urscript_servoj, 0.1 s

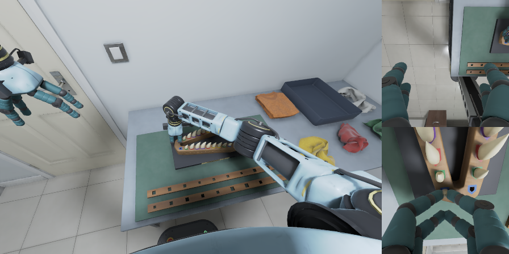R joints 57 6 -69 57 -123 83 49, 531 -21 101, -2 7 -100, -100 6 2, 2, tips 19 -9 130, 19 9 131, -19 4 129, -19 -6 129. L joints 107 60 -86 97 -79 108 -51, 469 302 430, 0 0 -100, 0 -100 0, 112, tips 19 66 131, 19 -66 131, -19 -66 131, -19 66 131. Torso joints 779. Base. Head -12 52. Camera 128 -14 712, 60 -13 -79, -21 -98 0
servoj([0.9955, 0.1047, -1.2036, 0.9913, -2.1474, 1.4431, 0.8601]) # right
rq_move(251) # right
set_thumb([0.019, -0.009, 0.130]) # right
set_index([0.019, 0.009, 0.131]) # right
set_middle([-0.019, 0.004, 0.129]) # right
set_ring([-0.019, -0.006, 0.129]) # right
servoj([1.8635, 1.0507, -1.4961, 1.6954, -1.3805, 1.8764, -0.8915]) # left
rq_move(0) # left
set_thumb([0.019, 0.066, 0.131]) # left
set_index([0.019, -0.066, 0.131]) # left
set_middle([-0.019, -0.066, 0.131]) # left
set_ring([-0.019, 0.066, 0.131]) # left
set_torso([0.779])
set_base([0.000, 0.000, 0.0000])
set_head([-0.2097, 0.9075])

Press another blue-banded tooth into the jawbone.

servoj([0.9950, 0.1077, -1.2039, 0.9959, -2.1479, 1.4441, 0.8612]) # right
set_thumb([0.019, -0.011, 0.130]) # right
set_index([0.019, 0.010, 0.131]) # right
set_middle([-0.019, 0.009, 0.130]) # right
set_ring([-0.019, -0.011, 0.130]) # right
